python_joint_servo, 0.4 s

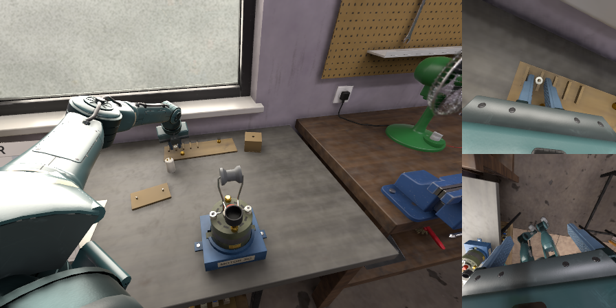R joints 109 65 -84 122 -71 105 -98, 351 -261 284, 1 0 -100, -37 -93 0, 110. L joints 84 53 -118 41 94 -49 -132, 558 631 25, 24 33 -92, 81 -58 0, 21. Torso joints 434. Base. Camera 101 48 525, 66 44 -61, 55 -83 0
right.servo_j([1.894, 1.136, -1.459, 2.134, -1.237, 1.830, -1.709])
right.gripper.move(0.110)
left.servo_j([1.462, 0.929, -2.051, 0.711, 1.647, -0.851, -2.299])
left.gripper.move(0.021)
torso.move(0.434)
base.move(0.000, 0.000, 0.000)

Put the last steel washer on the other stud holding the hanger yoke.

left.servo_j([1.456, 0.923, -2.046, 0.698, 1.652, -0.851, -2.307])
left.gripper.move(0.010)
